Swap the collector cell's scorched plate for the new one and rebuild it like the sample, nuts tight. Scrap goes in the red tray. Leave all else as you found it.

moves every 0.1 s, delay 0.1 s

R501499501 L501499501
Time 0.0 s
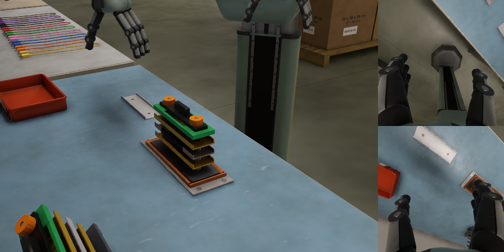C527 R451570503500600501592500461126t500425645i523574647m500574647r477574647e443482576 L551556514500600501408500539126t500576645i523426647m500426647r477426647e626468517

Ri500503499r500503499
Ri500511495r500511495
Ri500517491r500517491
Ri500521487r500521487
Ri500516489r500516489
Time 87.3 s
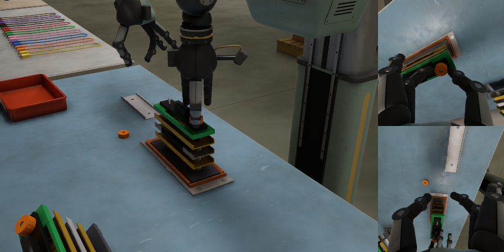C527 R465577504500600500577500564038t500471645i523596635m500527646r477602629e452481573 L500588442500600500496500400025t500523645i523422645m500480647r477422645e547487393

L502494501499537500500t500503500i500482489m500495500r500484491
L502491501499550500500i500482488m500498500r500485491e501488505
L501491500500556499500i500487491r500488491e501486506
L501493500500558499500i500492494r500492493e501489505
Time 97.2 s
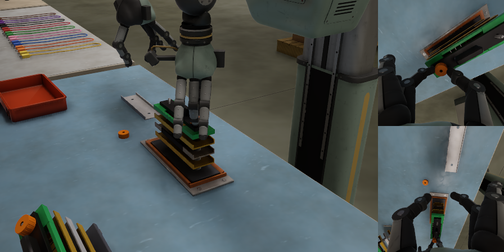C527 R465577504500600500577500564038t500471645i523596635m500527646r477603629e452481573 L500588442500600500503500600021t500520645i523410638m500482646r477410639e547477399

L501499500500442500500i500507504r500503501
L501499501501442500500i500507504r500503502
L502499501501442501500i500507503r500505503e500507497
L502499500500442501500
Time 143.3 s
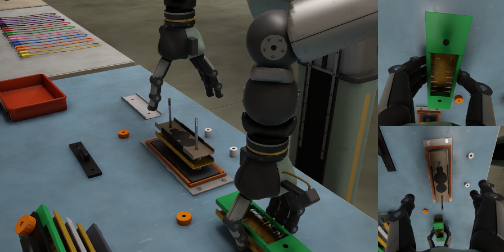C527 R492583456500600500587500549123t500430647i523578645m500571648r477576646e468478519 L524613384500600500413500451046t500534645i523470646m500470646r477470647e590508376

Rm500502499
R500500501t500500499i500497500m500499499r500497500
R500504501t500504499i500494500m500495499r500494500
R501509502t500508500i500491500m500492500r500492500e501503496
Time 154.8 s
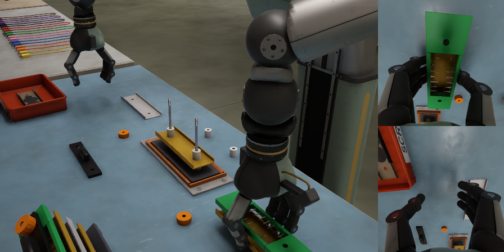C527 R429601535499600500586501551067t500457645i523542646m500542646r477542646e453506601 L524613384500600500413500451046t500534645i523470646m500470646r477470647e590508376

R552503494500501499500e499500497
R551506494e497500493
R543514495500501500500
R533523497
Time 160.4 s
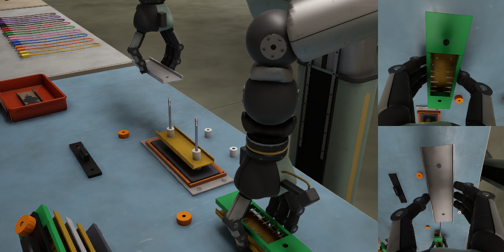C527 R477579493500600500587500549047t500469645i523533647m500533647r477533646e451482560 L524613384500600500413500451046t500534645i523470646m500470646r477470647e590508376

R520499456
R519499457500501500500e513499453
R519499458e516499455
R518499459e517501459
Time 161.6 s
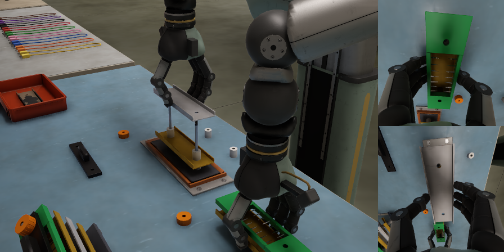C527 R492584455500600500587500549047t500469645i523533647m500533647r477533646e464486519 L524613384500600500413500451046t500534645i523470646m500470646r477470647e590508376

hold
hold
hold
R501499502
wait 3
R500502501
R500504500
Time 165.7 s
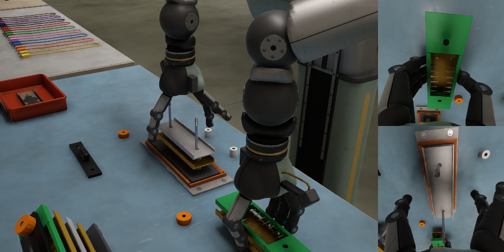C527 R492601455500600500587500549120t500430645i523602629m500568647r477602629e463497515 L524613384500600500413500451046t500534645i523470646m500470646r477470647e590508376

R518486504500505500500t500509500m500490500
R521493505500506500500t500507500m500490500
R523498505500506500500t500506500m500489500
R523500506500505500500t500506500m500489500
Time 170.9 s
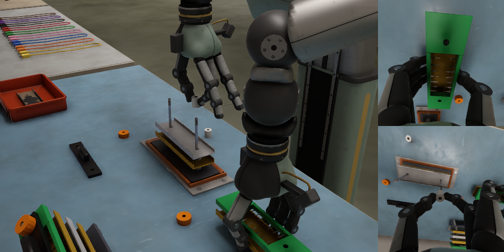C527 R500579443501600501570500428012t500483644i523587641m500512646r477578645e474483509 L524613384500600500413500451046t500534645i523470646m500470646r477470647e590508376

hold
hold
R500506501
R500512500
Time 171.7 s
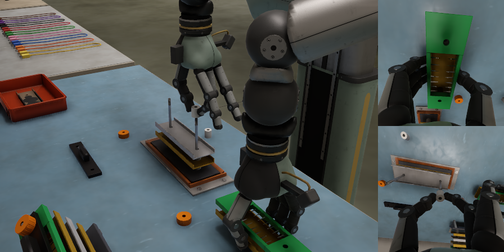C527 R500584442500600500570500428012t500483644i523587641m500512646r477578645e473487508 L524613384500600500413500451046t500534645i523470646m500470646r477470647e590508376

R501504502
R500504502
hold
hold
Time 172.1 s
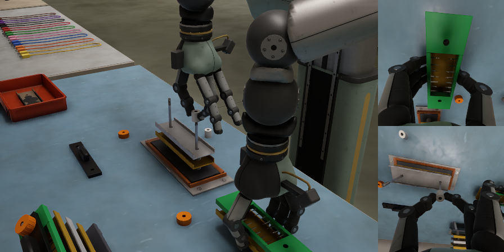C527 R500586442500600500570500428012t500483644i523587641m500512646r477578645e473488507 L524613384500600500413500451046t500534645i523470646m500470646r477470647e590508376

hold
R501508502
R501517502
R501523501
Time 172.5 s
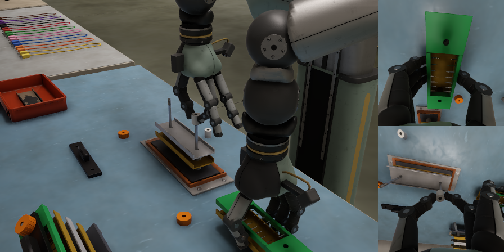C527 R500589442500600500570500428012t500483644i523587641m500512646r477578645e473489507 L524613384499600500413500451046t500534645i523470646m500470646r477470647e590508376

R500524501
R500524501e501513494
R500521501
R500514502
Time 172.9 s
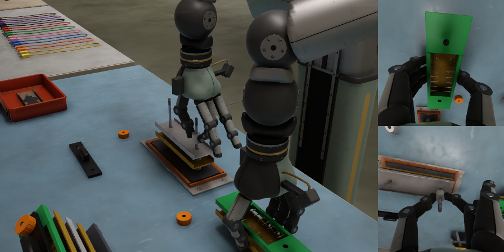C527 R500599442500600500570500428012t500483644i523587641m500512646r477578645e473495504 L524613384500600500413500451046t500534645i523470646m500470646r477470647e590508376

R501508502
R501503501
hold
R500500502
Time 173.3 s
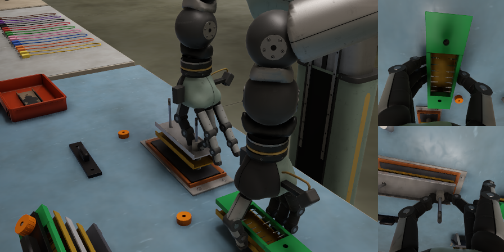C527 R500603442500600500570500428012t500483644i523587641m500512646r477578645e473498503 L524613384500600500413500451046t500534645i523470646m500470646r477470647e590508376

hold
Rt500506498m500491497
Rt500502499i500501500m500497499
R500500501500499500500t500499500m500501500
hold
Rt500499500
Rt500499500m500501500
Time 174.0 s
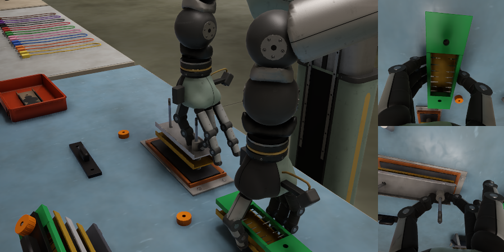C527 R500603442500600500570500429015t500481645i523588641m500514646r477578645e473498503 L524613384500600500413500451046t500534645i523470646m500470646r477470647e590508376

R501498502t500497500m500503500
R501489502t500492500i500504497m500509500r500508496
R501477502t500492500i500510493m500509500r500514492
R500464502t500495500i500511492r500517489
R500456502t500499500i500510492r500513491
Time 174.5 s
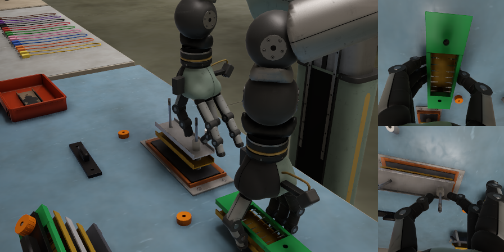C527 R500596442500600500571500429029t500475645i523594636m500522646r477587640e473495505 L524613384500600500413500451046t500534645i523470646m500470646r477470647e590508376

R501458505500496500500i500506495r500511492e503473509
R503468511500489500500
R505482522500476500500i500504497r500505496
R506493533500464500500r500503497
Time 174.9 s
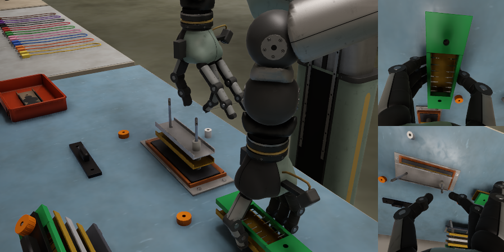C527 R500581445500600499579500438031t500474645i523601631m500524646r477600631e473484509 L524613384499600500413500451046t500534645i523470646m500470646r477470647e590508376

R507498542500455500500
R508499547500450501500e491482526
R509499549500447501500i500502498e493481526
R510501548500448500500e493486525
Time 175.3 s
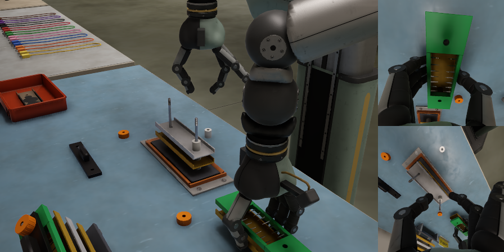C527 R503580463499600499600501503031t500475645i523601631m500524646r477602629e468477520 L524613384500600500413500451046t500534645i523470646m500470646r477470647e590508376

R509509545500450500500
R507519539501457500500
R505532529501468500500
R503543518500480500500
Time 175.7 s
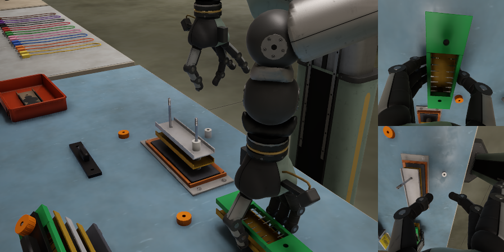C527 R507586481500600500575500567031t500475645i523601631m500524646r477602629e465474529 L524613384500600500413500451046t500534645i523470646m500470646r477470647e590508376

R502548509500490500500e496531480
R501547503e497533479
R501537501e498528484
R500524502
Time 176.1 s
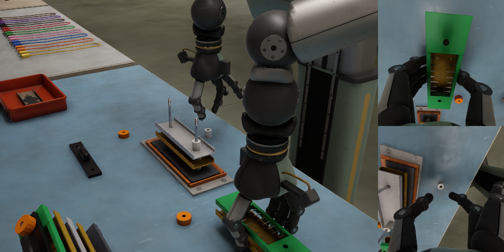C527 R508606484501600500565499576031t500475645i523601631m500524646r477602629e462486522 L524613384500600500413500451046t500534645i523470646m500470646r477470647e590508376

R500512502
hold
hold
R501499501
hold
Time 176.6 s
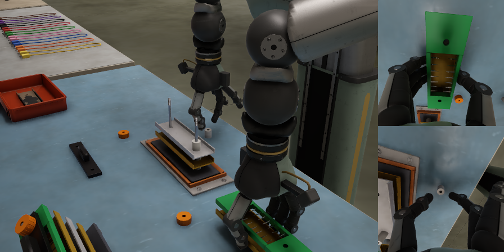C527 R508611484500600500565500576031t500475645i523601631m500524646r477602629e462491519 L524613384499600500413500451046t500534645i523470646m500470646r477470647e590508376

hold
R500509502t500503500i500502498m500497500
R501517502t500504500m500496500
R501515502t500504500m500496500
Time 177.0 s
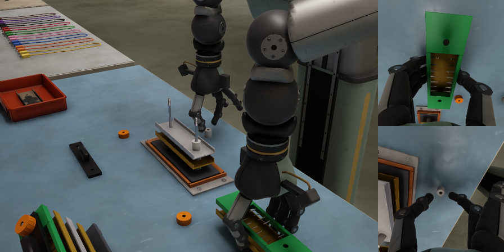C527 R508614484500600500565500576029t500476645i523601631m500522646r477602629e462493519 L524613384499600500413500451046t500534645i523470646m500470646r477470647e590508376

R500509501t500504500m500496500
R500504501t500504500m500496500
Rt500504500m500496500
Rt500504500m500496500
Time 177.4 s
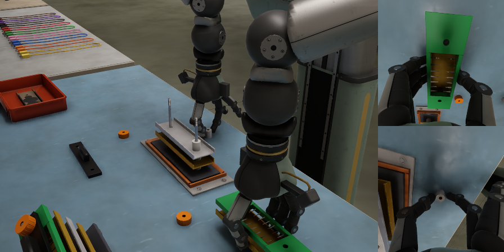C527 R508617484500600500565500576020t500480645i523600631m500518646r477602629e461497517 L524613384500600500413500451046t500534645i523470646m500470646r477470647e590508376

Rt500504500m500496500
Rt500504500m500496500
Rt500499500m500499500
Rt500503499i500501499m500495498r500499501
R501498502t500506498i500499501m500490496r500497503
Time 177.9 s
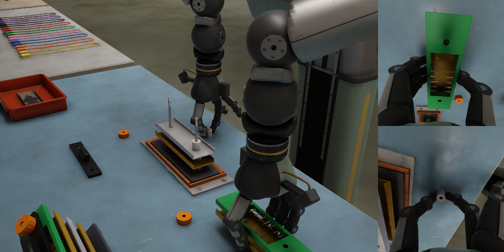C527 R508617484500600500565500576014t500483645i523600631m500515647r477602629e461497517 L524613384500600500413500451046t500534645i523470646m500470646r477470647e590508376

R501490502t500508497i500495504m500488495r500494505
R501479501i500493505r500494505
R500465501t500508497i500493505m500488496r500494505
R500455501i500493505r500494505e505464515
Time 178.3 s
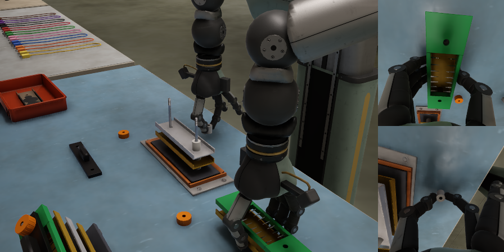C527 R508613484500600500565500576012t500484644i523595635m500514646r477597633e462493519 L524613384500600500413500451046t500534645i523470646m500470646r477470647e590508376

R500449501500499501500i500493504r500493505
R498449500500497500500i500493504m500488495r500493504
R492452496500490500500i500495503r500493504
R484457491500481500500i500494503r500493504
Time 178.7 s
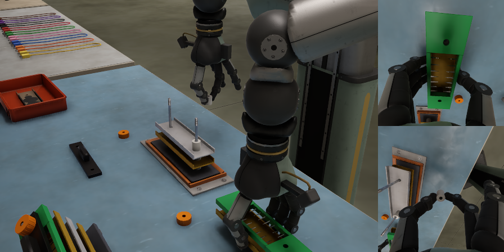C527 R507592484500600500564500577012t500484644i523586641m500513646r477590639e464477527 L524613384499600500413500451046t500534645i523470646m500470646r477470647e590508376

R474470483500469500500r500493504e506479516
R467482477500459500500r500493504
R465493477500457501500i500496502r500494503
R468499479500460501500
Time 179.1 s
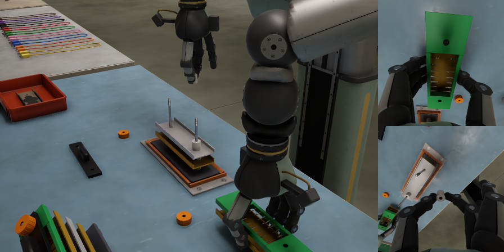C527 R497579477500600500525500597012t500484644i523581644m500513646r477582643e466468535 L524613384500600500413500451046t500534645i523470646m500470646r477470647e590508376

R476500485500469501500
R483500490499479501500
R493500497499490501500
R499499500
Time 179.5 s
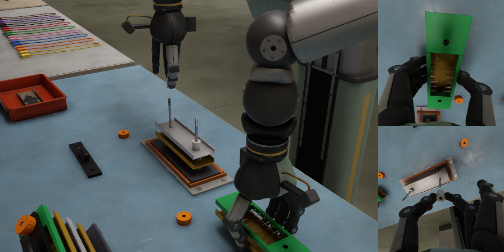C527 R485579469500600500478500598012t500484644i523578645m500513646r477578645e467467532 L524613384500600500413500451046t500534645i523470646m500470646r477470647e590508376

hold
hold
R500506502
R501512502
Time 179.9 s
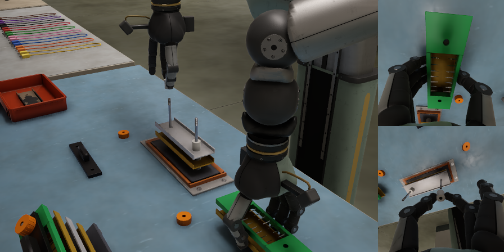C527 R485578469500600500475500597012t500484644i523578645m500513646r477578645e467467532 L524613384499600500413500451046t500534645i523470646m500470646r477470647e590508376

R501513502e499506493
R500510502500500500500
R501507501
R501505501
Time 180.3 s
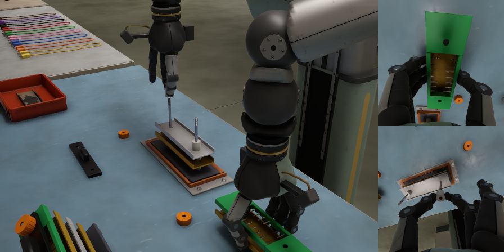C527 R485584469500600500475500597012t500484644i523578645m500513646r477578645e467470530 L524613384500600500413500451046t500534645i523470646m500470646r477470647e590508376

R501504502
R500504502 Lt500477495r500514496
hold
hold
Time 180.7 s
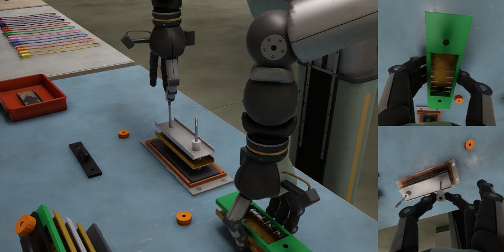C527 R485586469500600500475500597012t500484644i523578645m500513646r477578645e466471529 L524613384500600500413500451046t500534645i523470646m500470646r477470646e590508376

hold
R501508501
R501517501
R500523502
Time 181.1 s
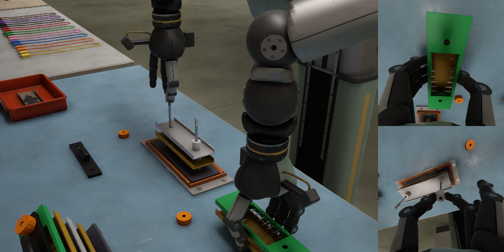C527 R485588469500600500475500597012t500484644i523578645m500513646r477578645e466472528 L524613384499600500413500451046t500534645i523471646m500471646r477471646e590508376

R500525502 Lt500475494
R500524501
R501521501
R501515502
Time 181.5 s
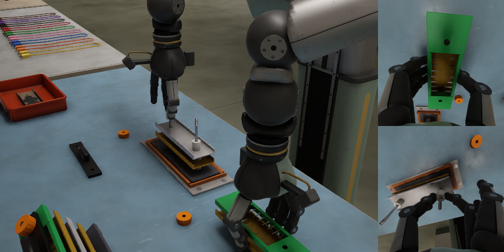C527 R485598469500600500475500597012t500484644i523578645m500513646r477578645e464479525 L524613384500600500413500451046t500534646i523471646m500471646r477471646e590508376

R501508502
R500502501
hold
hold
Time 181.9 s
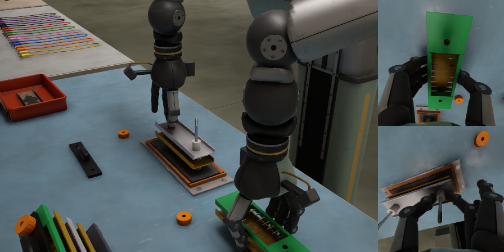C527 R485603469500600500475500597012t500484644i523578645m500513646r477578645e463482523 L524613384500600500413500451046t500534646i523471646m500471646r477471646e590508376

Rt500506498m500491497
R500500501500499500500t500502499m500497499
Rt500499500m500501500
R501500502
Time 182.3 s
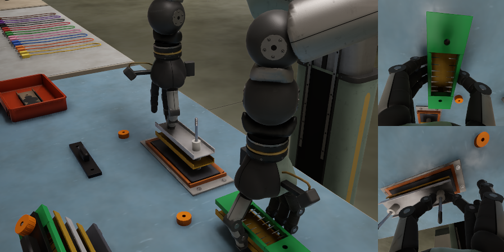C527 R485603469500600500474500597013t500483645i523578645m500514646r477578645e463482523 L524613384500600500413500451046t500534646i523471646m500471646r477471646e590508376

Rt500499500
R500498502t500499500m500501500
R500490501t500497500m500503500
R501479501t500492500i500508496m500508500r500508496e504485506 L500497501
